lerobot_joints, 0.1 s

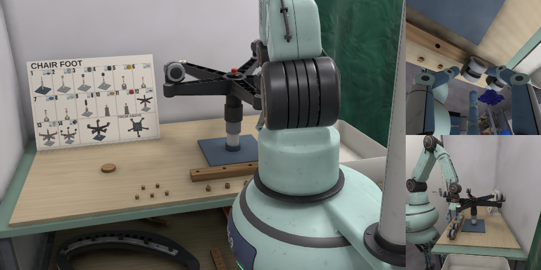R joints 107 36 123 -9 25 82, -169 -376 117, -14 7 -99, -99 2 14, 60, tips 0 -37 147, 33 19 147, -33 19 147. Torso joints 310. Base. Camera 294 576 581, -21 -89 -40, -97 24 -2
{"j1.pos": 107.0, "j2.pos": 35.5, "j3.pos": 122.7, "j4.pos": -9.0, "j5.pos": 25.3, "j6.pos": 82.5, "grip.pos": 42, "thumb_x.pos": 0.0, "thumb_y.pos": -37.5, "thumb_z.pos": 146.5, "index_x.pos": 32.9, "index_y.pos": 19.0, "index_z.pos": 146.7, "middle_x.pos": -33.1, "middle_y.pos": 19.0, "middle_z.pos": 146.9, "t1.pos": 309.6, "forward.pos": 0.0, "left.pos": 0.0, "turn_left.pos": 0.0}

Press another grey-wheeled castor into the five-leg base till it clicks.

{"j1.pos": 107.0, "j2.pos": 35.4, "j3.pos": 122.8, "j4.pos": -8.9, "j5.pos": 25.1, "j6.pos": 82.4, "grip.pos": 42, "thumb_x.pos": 0.0, "thumb_y.pos": -37.1, "thumb_z.pos": 146.1, "index_x.pos": 32.4, "index_y.pos": 18.5, "index_z.pos": 146.6, "middle_x.pos": -33.0, "middle_y.pos": 19.0, "middle_z.pos": 147.0, "t1.pos": 309.7, "forward.pos": 0.0, "left.pos": 0.0, "turn_left.pos": 0.0}
